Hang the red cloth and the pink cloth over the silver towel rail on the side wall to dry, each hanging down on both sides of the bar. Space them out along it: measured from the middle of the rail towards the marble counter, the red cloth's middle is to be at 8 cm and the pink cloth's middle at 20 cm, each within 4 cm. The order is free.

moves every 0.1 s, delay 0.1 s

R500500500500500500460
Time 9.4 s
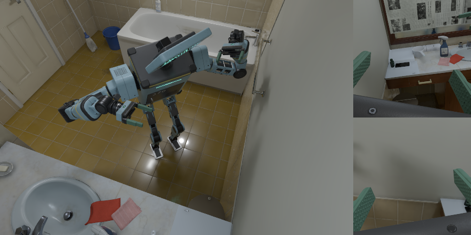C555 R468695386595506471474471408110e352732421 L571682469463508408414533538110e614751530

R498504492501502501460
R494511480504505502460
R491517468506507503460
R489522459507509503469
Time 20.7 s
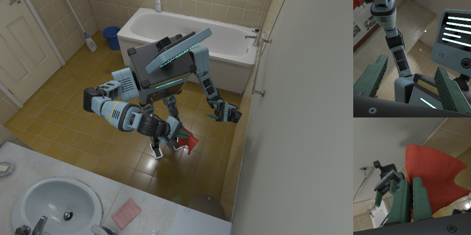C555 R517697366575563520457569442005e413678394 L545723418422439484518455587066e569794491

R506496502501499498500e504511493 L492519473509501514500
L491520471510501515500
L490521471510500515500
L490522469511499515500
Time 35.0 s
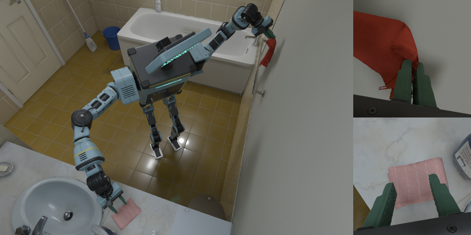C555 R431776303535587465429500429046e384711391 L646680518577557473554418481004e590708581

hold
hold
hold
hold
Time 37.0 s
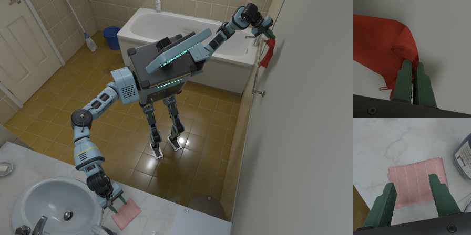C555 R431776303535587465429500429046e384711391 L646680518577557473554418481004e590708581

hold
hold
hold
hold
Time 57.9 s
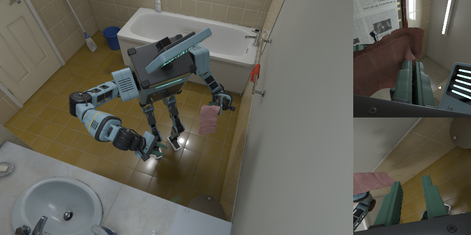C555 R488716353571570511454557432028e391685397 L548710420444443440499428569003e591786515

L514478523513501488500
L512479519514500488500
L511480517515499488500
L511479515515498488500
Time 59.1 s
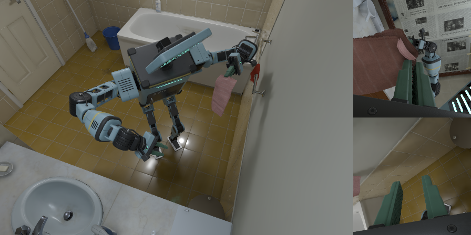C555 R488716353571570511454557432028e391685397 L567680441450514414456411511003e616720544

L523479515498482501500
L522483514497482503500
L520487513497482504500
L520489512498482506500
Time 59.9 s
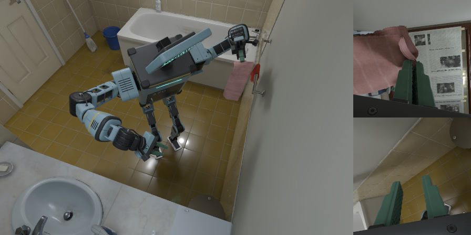C555 R488716353571570510454557432028e391685397 L586668452501506400468406494003e604711566

L517496511500483509500e486485515
L517497511501483509500e486484513
L518496512501483509500
L517497512501483509500
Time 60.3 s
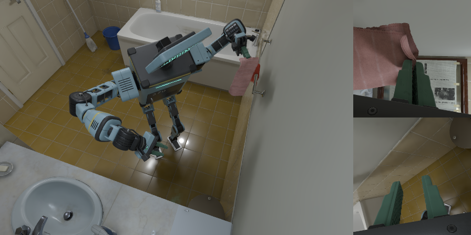C555 R488716353571570511454557432028e391685397 L594667457526509404483402486003e598704572

L516497512501483509500
L515498511502483510500
L515499512502483510500
L515499512502484510500
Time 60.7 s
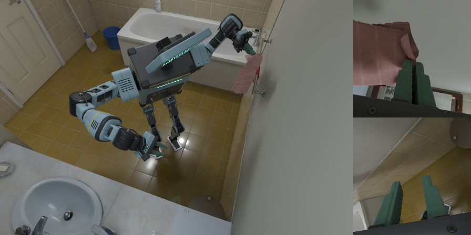C555 R488716353571570510454557432028e391685397 L601666462549517414501402482003e589692576

L515499512502484510500
L514500512503484510500
L513500512504484510500
L513500512504484510500
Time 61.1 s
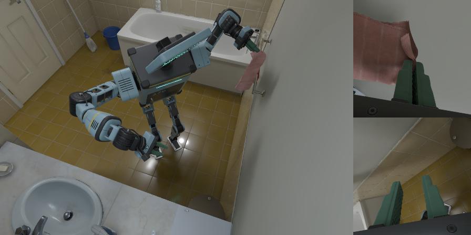C555 R488716353571570510454557432028e391685397 L607665468565529429521404480003e580681577

L513501512504484510500
L513501513504485510500e494482490
L513501513504485510500e504488487
L518502515504485510500e502488488
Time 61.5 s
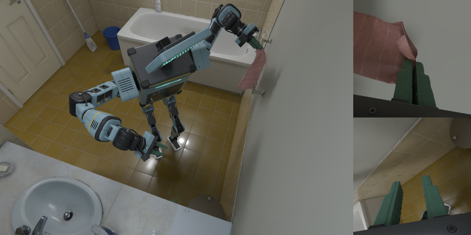C555 R488716353571570510454557432028e391685397 L613666473574543448539410482003e576673573

L523502517505485509500e504492489
L530501521505487507500e511500491
L540503525506490504500e513507496
L543503525506493502500
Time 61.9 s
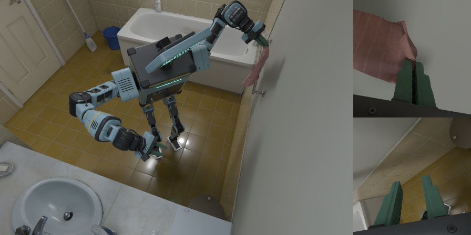C555 R488716353571570511454557432028e391685397 L626666482577554466552416483003e580672569

L537502522505495502500
L525501515504496501500
L511500506
L502500501
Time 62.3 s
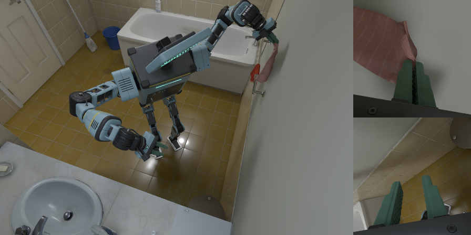C555 R488716353571570510454557432028e391685397 L637667489577558474555418482003e582674569

hold
hold
hold
hold
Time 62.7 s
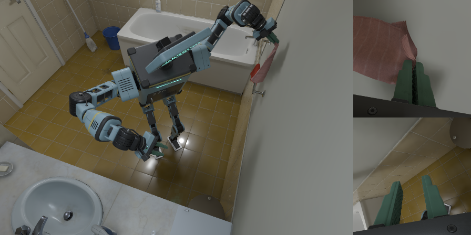C555 R488716353571570510454557432028e391685397 L637667489578557474554418482003e582674569

hold
hold
hold
hold
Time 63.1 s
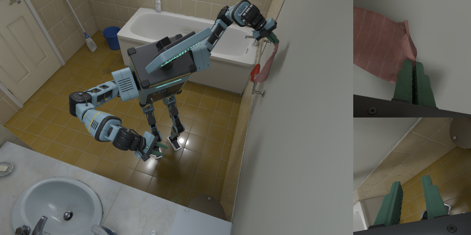C555 R488716353571570510454557432028e391685397 L637667489578557474554418482003e582674569

hold
hold
hold
hold
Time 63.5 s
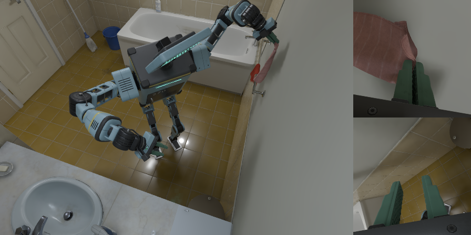C555 R488716353571570510454557432028e391685397 L637667489578557474554418482003e582674569

hold
hold
hold
hold
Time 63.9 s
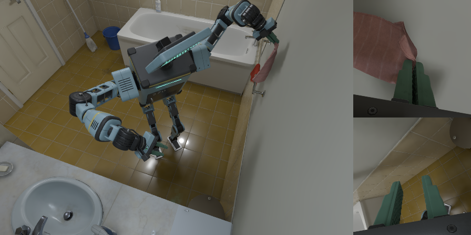C555 R488716353571570510454557432028e391685397 L637667489578557474554418482003e582674569

hold
hold
hold
hold
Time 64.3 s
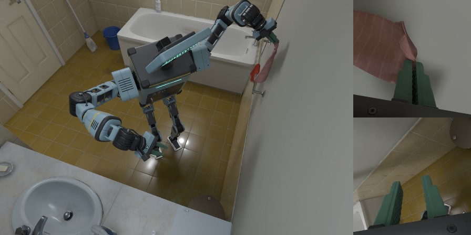C555 R488716353571570510454557432028e391685397 L637667489578557474554418482003e582674569

hold
hold
hold
hold
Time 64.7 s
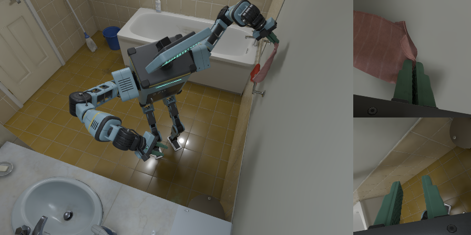C555 R488716353571570510454557432028e391685397 L637667489578557474554418482003e582674569

hold
hold
hold
hold
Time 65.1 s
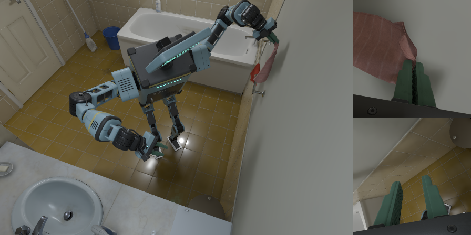C555 R488716353571570510454557432028e391685397 L637667489578557474554418482003e582674569

hold
hold
hold
hold
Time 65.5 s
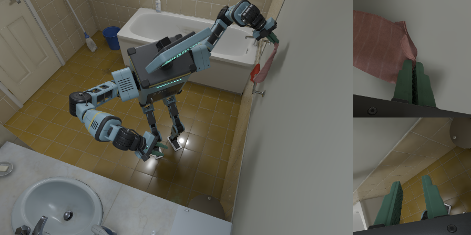C555 R488716353571570510454557432028e391685397 L637667489578557474554418482003e582674569

hold
hold
hold
hold
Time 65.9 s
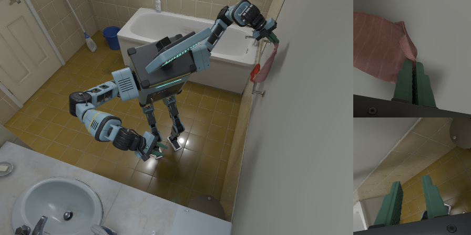C555 R488716353571570510454557432028e391685397 L637667489578557474554418482003e582674569

hold
hold
hold
hold
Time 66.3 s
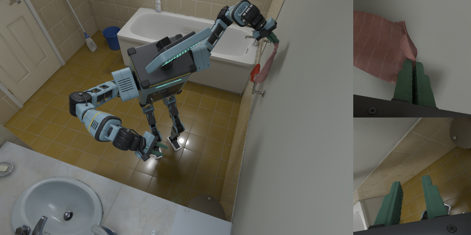C555 R488716353571570510454557432028e391685397 L637667489578557474554418482003e582674569

hold
hold
hold
hold
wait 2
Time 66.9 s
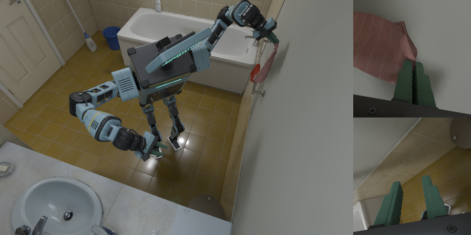C555 R488716353571570510454557432028e391685397 L637667489578557474554418482003e582674569

hold
L503501500502493500500
L506501500504485500500
L507501500506482500500e495477477
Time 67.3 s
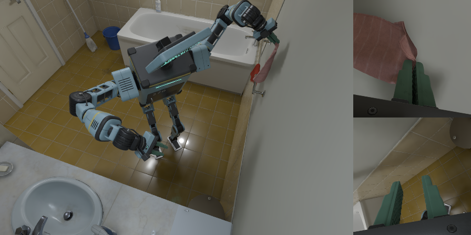C555 R488716354571570510454557432028e391685397 L639667489580558484556419485003e580669566

L506501499506483500500e503483475
L507501500505483499500e506486474
L506502501505483499500e505487474
L505503501505483500500e501486474
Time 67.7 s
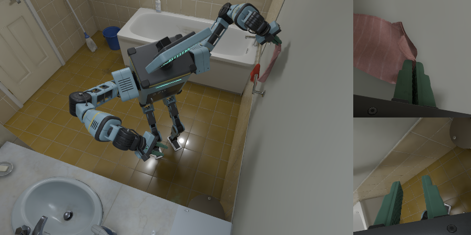C555 R488716353571570510454557432028e391685397 L642668489581558510558419493003e582662555

L504504500504485500500e498487476
L502512500503492501500e501496489
L500520501501500501500
L500524501499503502500
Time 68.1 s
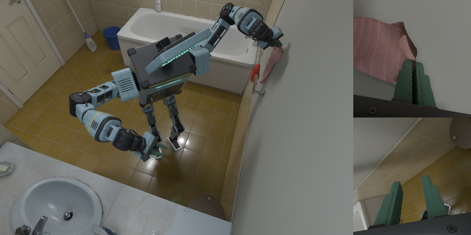C555 R488716353571570511454557432028e391685397 L642673489579557523559420497003e582660550

L500525501499504502500
L499528500499505503500
L498533500499506504500
R500500500 L497539501498509506500e509520519
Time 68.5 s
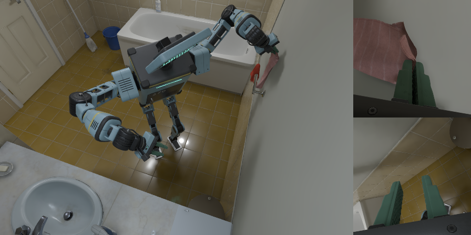C555 R488716353571570511454557432028e391685397 L642686489578561516562422494003e587667555

L497544502497511507500e510526523
L496546502497511507500
L496546501498511507500
L495546501498512507500
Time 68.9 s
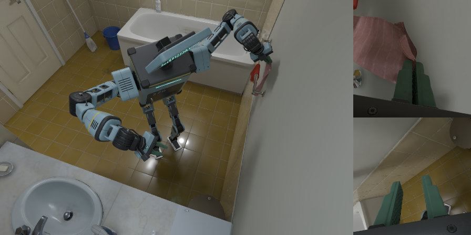C555 R488716353571570511454557432028e391685397 L640706490573569501568428486003e592681565

L493543502497512507500
L484534505497510508500
L475523508497509507500
L469514511497507506500
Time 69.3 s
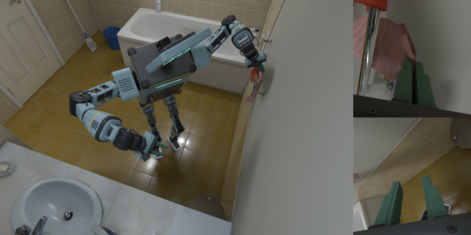C555 R488716353571570511454557432028e391685397 L634721492564576486572435477003e590692575

L466510512498504506500
L469512511501503509500
L473516509504502514500
L477522507505501517500
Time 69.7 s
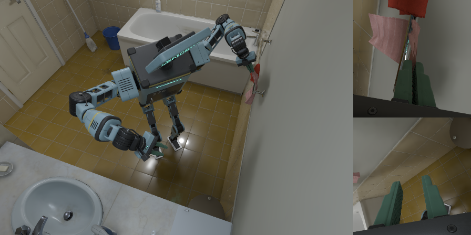C555 R488716353571570510454557432028e391685397 L620726497552584483579445473003e584694581

L480528506505501517500
L485532505504501515500
L491534504504500512500
L497536501503500508500
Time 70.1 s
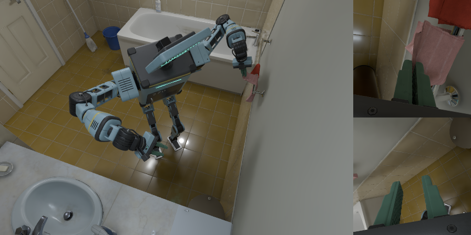C555 R488716353571570510454557432028e391685397 L613740499532594489589466470003e585694581

L503536499501500504500
L507533498
L509527497500500499500
L507515497
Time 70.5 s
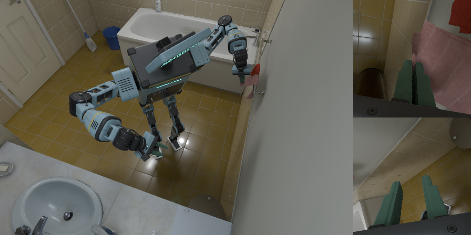C555 R488716353571570510454557432028e391685397 L616754498529595490590469469003e587695580

L503505499
hold
hold
hold
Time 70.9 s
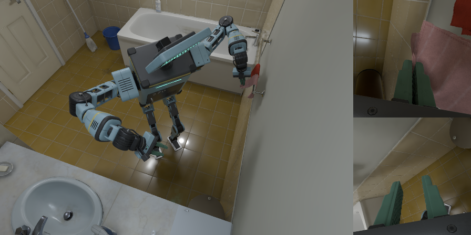C555 R488716353571570510454557432028e391685397 L617756498530595490590469469003e587695579

hold
hold
hold
hold
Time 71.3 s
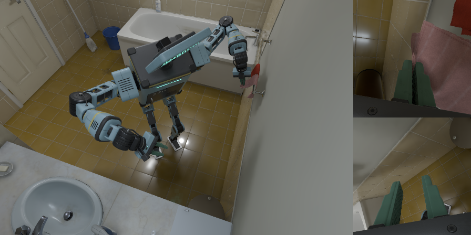C555 R488716353571570510454557432028e391685397 L617756498530595490590469469003e587695579

hold
hold
hold
hold
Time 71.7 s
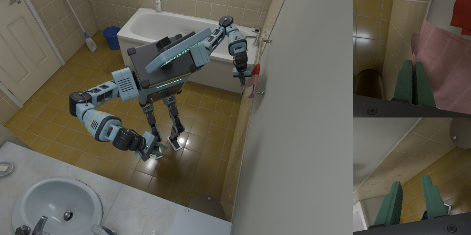C555 R488716353571570510454557432028e391685397 L617756498530595490590469469003e587695579

hold
hold
hold
hold
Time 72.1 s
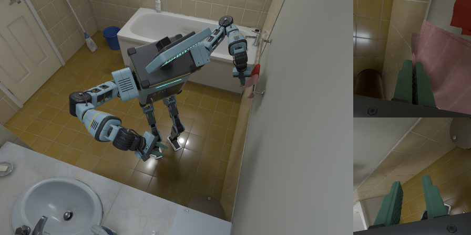C555 R488716353571570510454557432028e391685397 L617756498530595490590469469003e587695579

hold
hold
hold
hold
hold
